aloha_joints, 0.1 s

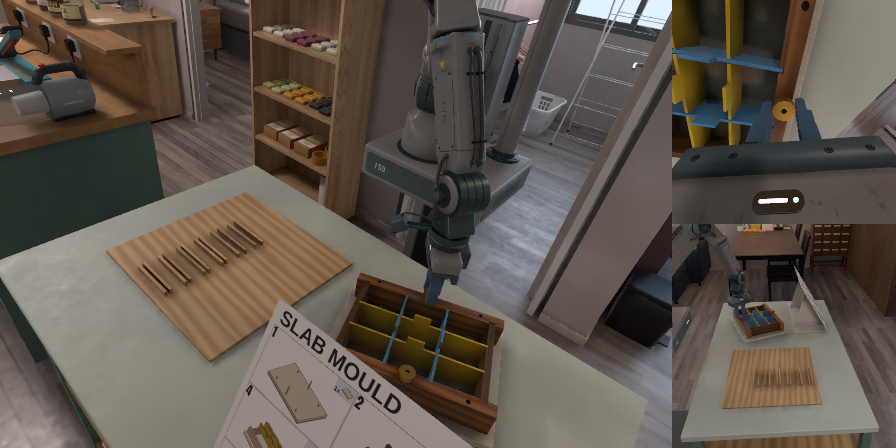R joints -17 40 23 117 -32 28 -63, 422 258 893, 0 0 -100, -80 -59 0, 26. Torso joints 590. Base. Camera 1005 471 1454, -63 -50 -59, -67 74 9
[-0.291, 0.702, 0.399, 2.046, -0.552, 0.497, -1.107, 0.24, 0.590, 0.000, 0.000, 0.000]

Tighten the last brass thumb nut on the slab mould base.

[-0.396, 0.683, 0.274, 2.042, -0.391, 0.465, -0.719, 0.18, 0.590, 0.000, 0.000, 0.000]
